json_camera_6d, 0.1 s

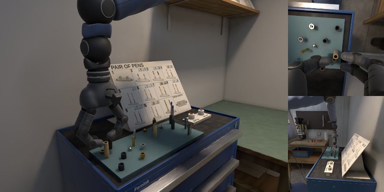R -117 132 530, 2 97 24, -75 17 -64, 22, tips 0 -23 159, 15 21 160, -15 21 160. Base. Camera 312, -2 -97 -23
{"arm": {"position": [-0.117, 0.132, 0.530], "rotation": [0.661, 0.166, -0.732, -0.750, 0.175, -0.638], "gripper": 0.022, "thumb": [0.000, -0.023, 0.159], "index": [0.015, 0.021, 0.160], "middle": [-0.015, 0.021, 0.160]}, "base": [0.000, 0.000, 0.000]}

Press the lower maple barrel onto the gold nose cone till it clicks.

{"arm": {"position": [-0.117, 0.142, 0.534], "rotation": [0.662, 0.167, -0.731, -0.750, 0.173, -0.639], "gripper": 0.022, "thumb": [0.000, -0.023, 0.159], "index": [0.015, 0.021, 0.160], "middle": [-0.015, 0.021, 0.159]}, "base": [0.000, 0.000, 0.000]}
